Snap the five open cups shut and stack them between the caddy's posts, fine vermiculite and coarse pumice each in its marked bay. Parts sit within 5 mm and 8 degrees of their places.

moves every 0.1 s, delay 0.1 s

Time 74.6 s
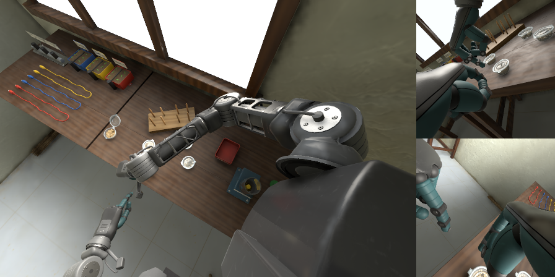C569 R422665272500600500401500515000t521544580i518547624m506544574r490540566e519619325 L417670238500597524502524403000t533422595i529390621m506460564r490462559e453619123

Re496514503 Le496514497
R500500500e497512503 Le496512498
Re497510502 L500501500e497510498
R501501500e498508501 Le498508499
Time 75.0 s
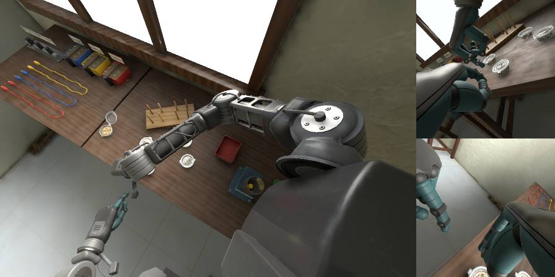C569 R423658271500600500401500515000t521544580i518547624m506544574r490540566e518618325 L418663237500597524503524403000t533422595i529390621m506460564r490462559e453618120

R500501500e498506501 Le498506499
Re499504501
hold
hold
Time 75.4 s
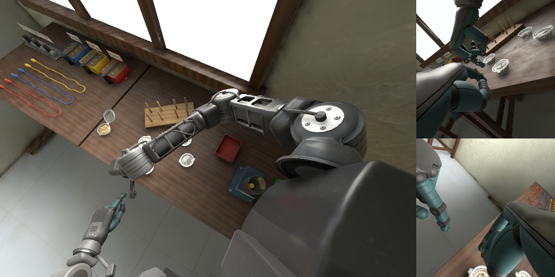C569 R424656271500600500401500514000t521544580i518547624m506544574r490540566e518619326 L419661237500597524503524403000t533422595i529390621m506460564r490462559e453618120

hold
hold
R496500510500500502500 L495501509500498500500
R491500523501500503500 L490501520501495500500
R485499538501501505500 L484501532501492499500
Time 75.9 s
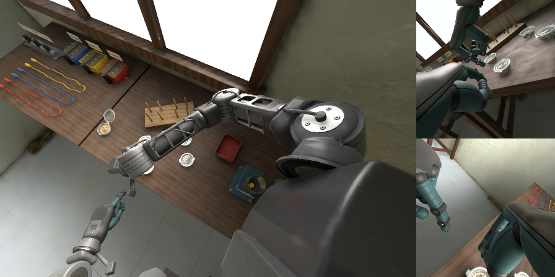C569 R423656274498600500401498515000t521544580i518547624m506544574r490540566e519619327 L417661239499597524504524403000t533422595i529390621m506460564r490462559e453619121

R480498546501501507500 L480502539501490499500
R478499550501500507500 L477501542501489499500
R478499550502500507500 L477501542501489499500
R478498550502501508500e508491512 L477501542502488499500
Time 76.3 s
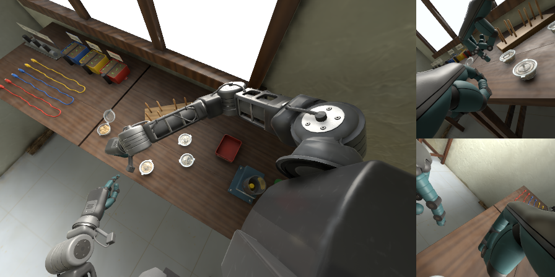C569 R414655293490599502402490515000t521544580i518547624m506544574r490540566e523616332 L409661255498597526519526405000t533422595i529390621m506460564r490462559e450627136

R479499550501501508500e506491511 L477501541502488500500
R479499550501501508500e505492509 L478501542502489500500
R479499550501501508500 L478501542502489499500
R478498550501500508500 L477501542502489499500
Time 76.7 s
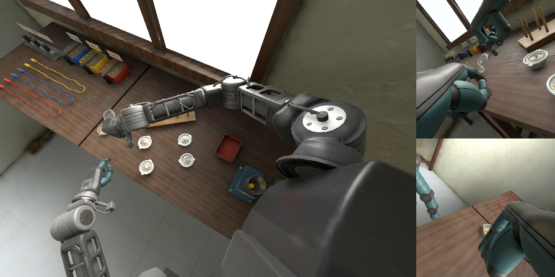C569 R405655314479598504404478516000t521544580i518547624m506544574r490540566e525612336 L399662273495596527534527410000t533422595i529390621m506460564r490462559e448631155

R479499550501500507500 L477502541502489499500
R478499549501501507500 L478502542502489499500
R478499549501501508500 L478501542502488499500e493487544
R478499549502501508500 L477501542502488500500e492483544
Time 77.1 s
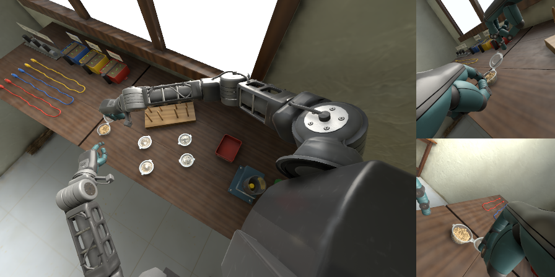C569 R396654335469595505407468516000t521544580i518547624m506544574r490540566e524609337 L390663291493596529549528417000t533422595i529390621m506460564r490462559e447631175

R479499548502501507500 L476501539502489500500
R483500539501500506500 L481501533502491499500
R488500529500500505500 L486501525501493499500
R493500516 L492501513501496500500
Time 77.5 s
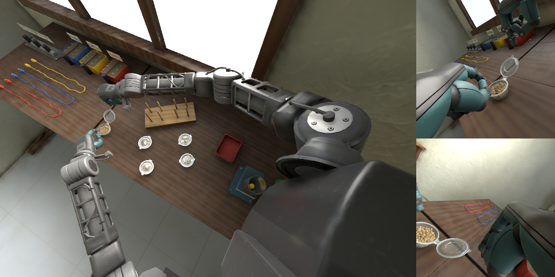C569 R388653354460591507410459516000t521544580i518547624m506544574r490540566e517605336 L381663306490595530560529426000t533422595i529390621m506460564r490462559e445624193

hold
hold
hold
R499507499501500500500 L500509500
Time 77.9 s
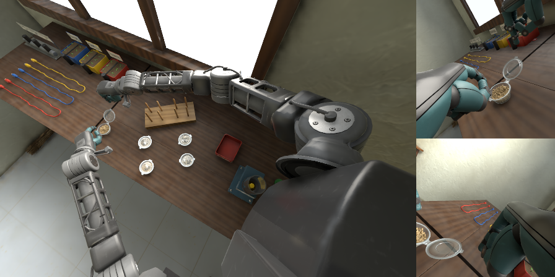C569 R386653356458591507411458516000t521544580i518547624m506544574r490540566e515603336 L380663308489595530562530427000t533422595i529390621m506460564r490462559e446621198

R497514498 L499518501
R497519496 L500525502
R497519496 L501525504e501496508
R498517498 L502522505e498493507
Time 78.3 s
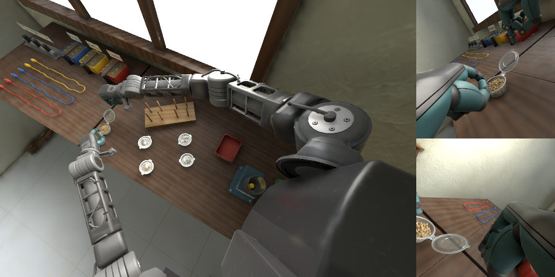C569 R385659355458591508411458516000t521544580i518547624m506544574r490540566e513604334 L380670309489595530562530427000t533422595i529390621m506460564r490462559e447621199

R499513498 L501517504e497492507
R499510499 L501514503e498493507
R500509499 L501512503e499494506
R499507499 L502511503e499495507
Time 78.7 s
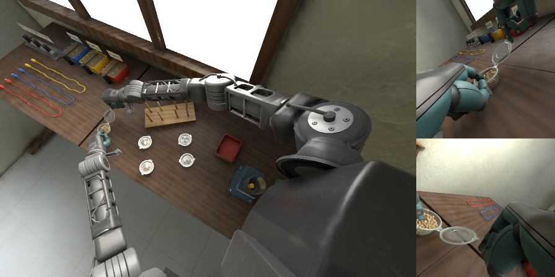C569 R385664355458591508411458516000t521544580i518547624m506544574r490540566e511606331 L380678310489595530562530427000t533422595i529390621m506460564r490462559e446618202

R499506498 L501509503e500495506
R498500495 L500506501e500497504
R498494493 L500504499499500500500
R497487489i499501500 Li500503501
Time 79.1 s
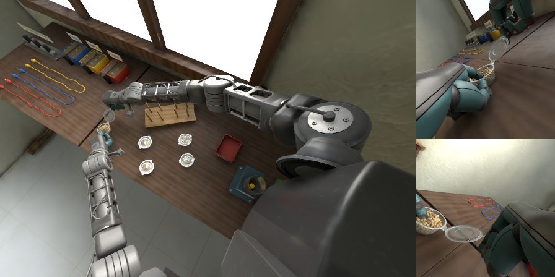C569 R384665353458591508411458516000t521544580i518547624m506544574r490540566e510607330 L381680311488594531562531428000t533422595i529388621m506460564r490462559e446617205

R495483486
R493482481500501500500 L501503499i500504501
R492485477
R491489473i500502501 Li500504502
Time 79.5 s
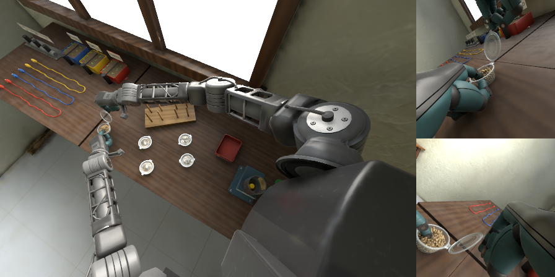C569 R382659346459591508411458517000t521544580i517546624m506544574r490540566e511608329 L381680311488594531562531428000t533422595i529388620m506460564r490462559e446617205

R490493472
R490498472 Li500505502
R491501474e492504489 Li499506502
R493503480e493503491
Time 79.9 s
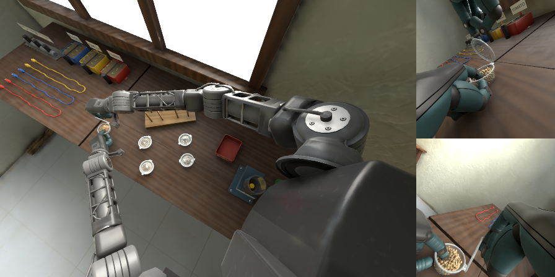C569 R377657335459591508411458517000t521544580i517548625m506544574r490540566e509611325 L381680311488594531562531428000t533422595i529389621m506460564r490462559e446617205

R495504486e495503492
R498505491e497503494
R499504494 L501502498i500506502
L501495497
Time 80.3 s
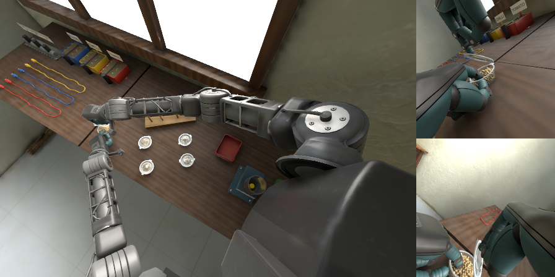C569 R375658329459591508411458517000t521544580i517548625m506544574r490540566e507612322 L381680311488594531562531428000t533422595i529389621m506460564r490462559e446617205

L500487496e493501489
L498479494e490501484
R499501499 L496474491i500498499e489501480
R499503498 L494475484i500496499
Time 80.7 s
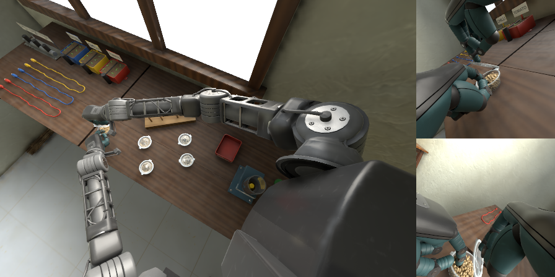C569 R375658329459591508411458517000t521544580i517548625m506544574r490540566e506612322 L380673310488595530562530427000t533422595i529395623m506460564r490462559e443617201

R499506496 L493478477i500496499
R498512494 L491482473
R497515493 L490485474
R497518494 L492490480
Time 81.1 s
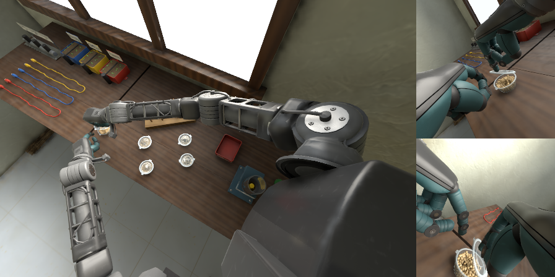C569 R375662327459591508411458516000t521544580i517548625m506544574r490540566e505613320 L377665300489595530562530427000t533422595i529390622m506460564r490462559e439619189

R498519496 L495495486e499504488
R500517498 L498498493
R500514500
R501516500
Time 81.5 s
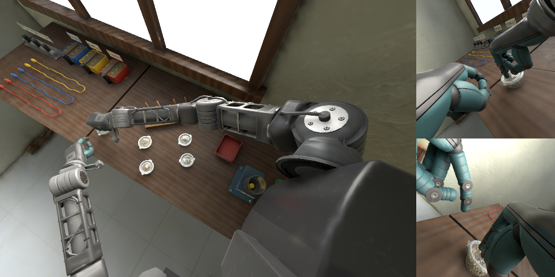C569 R374667326458590508411457516000t521544580i517549625m506544574r490540566e503615316 L375662295489595530562530427000t533422595i529390622m506460564r490462559e438620183

R503519500i500499500
R504518500
R505517501
R506510501
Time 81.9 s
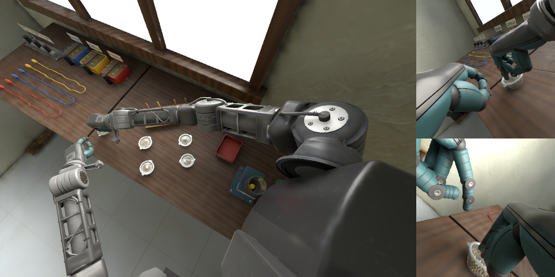C569 R373668326456590508412456516000t521544580i518547624m506544574r490540566e503615314 L375662295489595530562530427000t533422595i529390622m506460564r490462559e438620183

R507501502i499501500
R506488503
R503475504i499501500
R500469504i499502501
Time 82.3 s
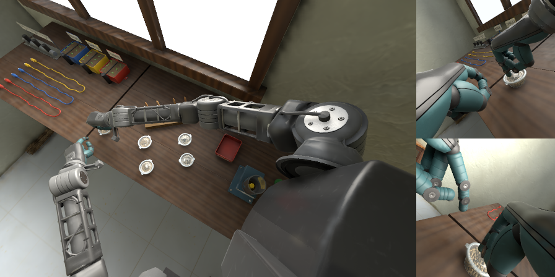C569 R375665327459591508411458517000t521544580i518546624m506544574r490540566e504615317 L375663295489595530562530427000t533422595i529390622m506460564r490462559e438620183

R500473503i500502501
R501485501
R501495500
hold
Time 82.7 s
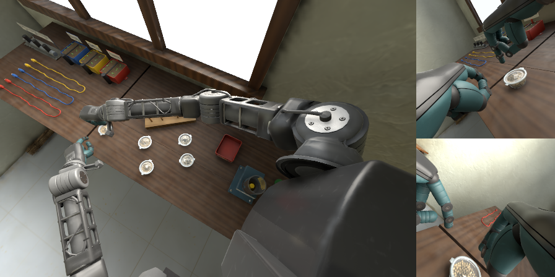C569 R375656328459591508411458517000t521544580i517548625m506544574r490540566e506613321 L375662295489595530562530427000t533422595i529390622m506460564r490462559e438620183

hold
R506500507504496498500e505492512
R514501516508491496500
R524501529512485493500
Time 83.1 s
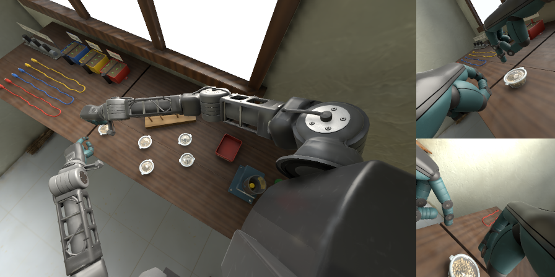C569 R376656329460591510410459512000t521544580i518548625m506544574r490540566e506612322 L375662295489595530562530427000t533422595i529390622m506460564r490462559e438620183

R530502535515481490500
R533501539516479488500
R534502540516478487500
R535501541515477486500
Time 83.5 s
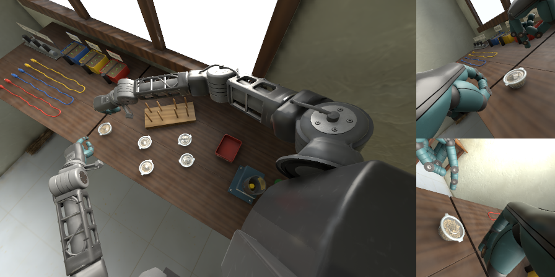C569 R389657344469593520406473480000t521544580i518548625m506544574r490540566e513601336 L375662295489595530562530427000t533422595i529390622m506460564r490462559e438620183

R535501540514477485500
R534501540514477485500
R533501540513477485500
R533501540512478484500
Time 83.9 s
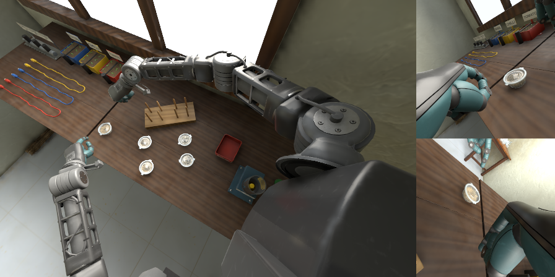C569 R404657362480593531415500447000t521544580i518548625m506544574r490540566e517594342 L375662295489595530562530427000t533422595i529390622m506460564r490462559e438620183

R532502538512479484500
R525502530509483486500
R518501521506488489500
R509500511504494494500
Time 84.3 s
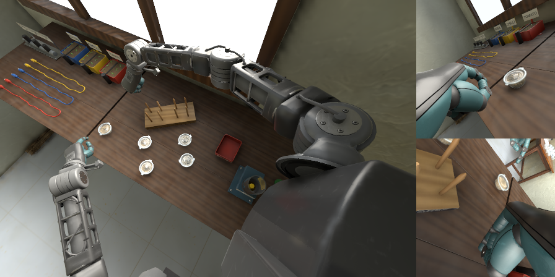C569 R416658376490591540435524428000t521544580i518548625m506544574r490540566e515591341 L375662295489595530562530427000t533422595i529390622m506460564r490462559e438620183

R504500504502498498500
hold
hold
R499500500
R499495500e499492500 L500495500e501495500
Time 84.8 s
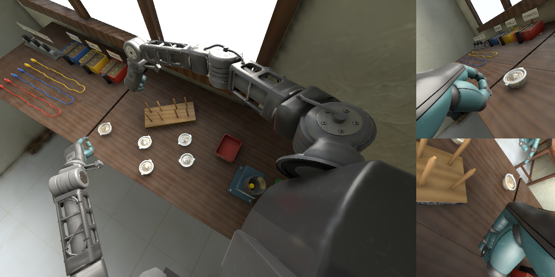C569 R418658378491591542438528426000t521544580i518548625m506544574r490540566e513590341 L375662295489595530562530427000t533422595i529390622m506460564r490462559e438620183

R500487500e499484500 L500487500e501487500
R500478501e500478500 L500478501e500480500
R499474500e501477501 L500474501e499478500
R500474500e501477501 L500475500e499478499
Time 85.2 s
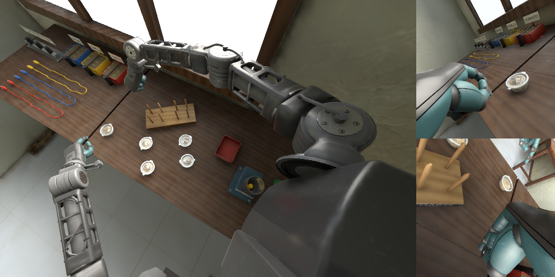C569 R418655378492590542438528427000t521544580i518548625m506544574r490540566e512586341 L374659295489595530562530427000t533422595i529390622m506460564r490462559e437617183

R500477500e500478500 L500477499e500478499
R500479500e500478500 L500479500e500478500
R500483500e499480499 L500483500e501479501
R500490500e499486498 L500490500e501485501
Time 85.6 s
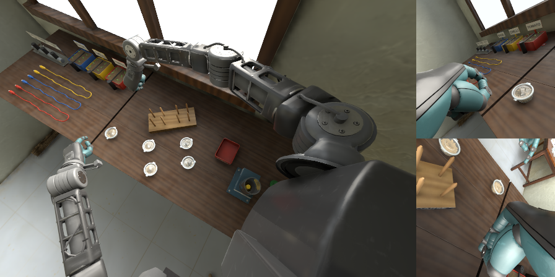C569 R417652379492590542438528427000t521544580i518548625m506544574r490540566e512585342 L373657297489595530561530427000t533422595i529390622m506460564r490462559e435616184

hold
hold
hold
hold
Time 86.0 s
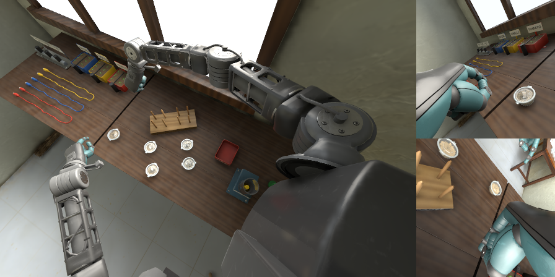C569 R419658375491591542438528426000t521544580i518548625m506544574r490540566e514589338 L376663292489595530562530427000t533422595i529390622m506460564r490462559e439620181

hold
B500505503
L500500500 B500514511
B500527522
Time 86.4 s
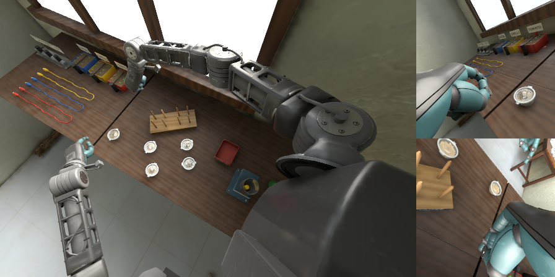C569 R419657375491590542438528426000t521544580i518548625m506544574r490540566e514589338 L376662292489595530562530428000t533422595i529390622m506460564r490462559e439620180

B501539533
B502550541
B504558547
B506564552
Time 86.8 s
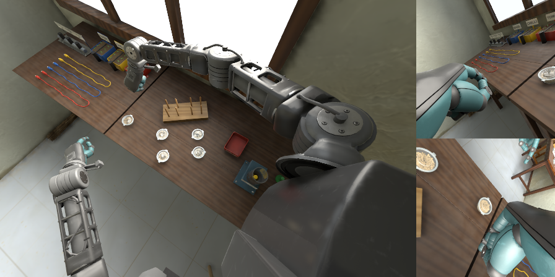C568 R413656377491591541439528426000t521544580i518548625m506544574r490540566e509588341 L371661294488595530563530428000t533422595i529390622m506460564r490462559e436619182

B508566554
B511565553
B513560550
B513553545
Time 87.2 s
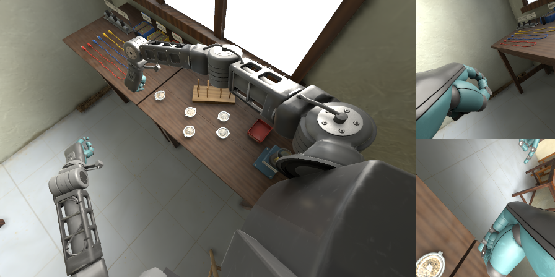C569 R412657373490591541440528425000t521544580i518548625m506544574r490540566e508588338 L371662289488595529564530429000t533422595i529390622m506460564r490462559e437619179

B513544538
B511534530
B507522520
B504509509
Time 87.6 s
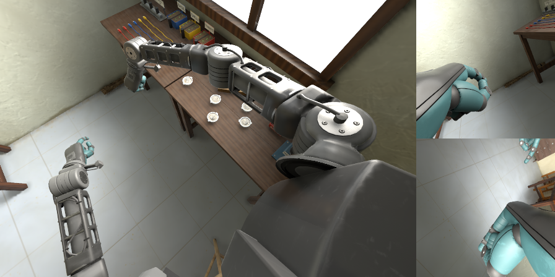C569 R413657377491591542439528426000t521544580i518548625m506544574r490540566e509588340 L370662293489595530562530428000t533422595i529390622m506460564r490462559e435620182

hold
hold
hold
hold
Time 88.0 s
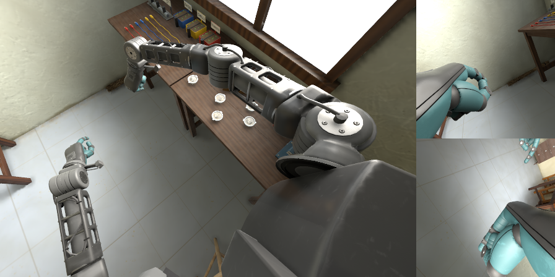C569 R416657381492590542438528427000t521544580i518548625m506544574r490540566e511589342 L373662298489595530561530427000t533422595i529390622m506460564r490462559e434620185

hold
hold
hold
hold
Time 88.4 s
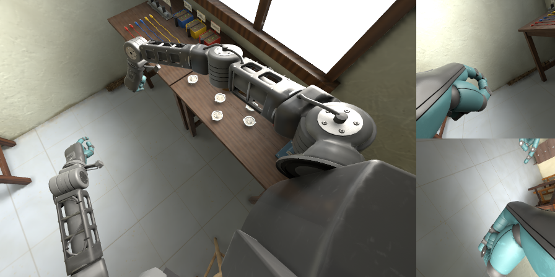C569 R416658380492590542438528427000t521544580i518548625m506544574r490540566e511589342 L372662298489595530561530427000t533422595i529390622m506460564r490462559e434620185

R500500500
hold
Rt500500502i499502501
Rt499499516i499515504m500500510r500499504
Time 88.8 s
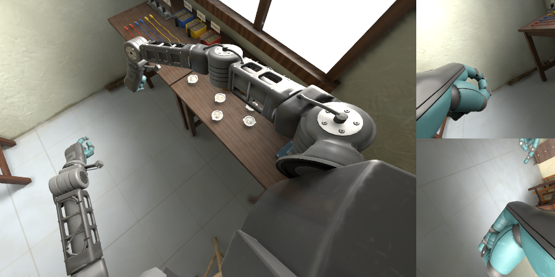C569 R416658380492590542438528427000t521544580i518548625m506544574r490540566e511589342 L372662298489595530561530427000t533422595i529390622m506460564r490462559e434620185

Rt497483536i500533504m498511531r499501523
Rt495456541i502543502m498540547r498525549
Rt496450527i504540497m498553539r498552551
Rt497460508m500549519r498564530
